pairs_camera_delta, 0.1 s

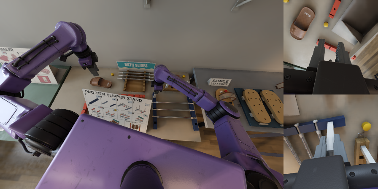R 107 -25 705, 0 45 89, 3 -89 45, 15. L -266 -132 545, 0 45 89, 22 87 -44, 26. Base. Head 17 63. Camera 748, 0 -45 -89

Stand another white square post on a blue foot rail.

R: position x=+0 y=+4 z=+9 grip=-15 | L: position x=+0 y=+0 z=+0 rotation rx=+0.0 ry=-0.1 rz=+0.0 | base forward=+0 left=+0 turn_left=+0.0 | head pan=-0.1 tilt=-0.1
